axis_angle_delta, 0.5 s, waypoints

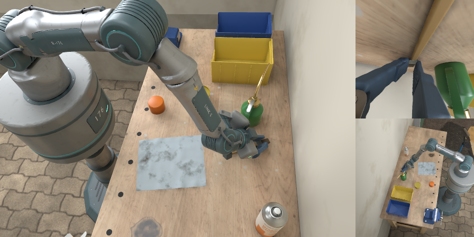R 734 4 19, 56 46 -69, -47 86 19, 16. Camera 613 -477 824, -19 55 -81, 98 18 -11

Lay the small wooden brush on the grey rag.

position: -2.4 -1.0 2.5; rotation: -0.80 0.44 0.42 0.1; gripper: 1.0
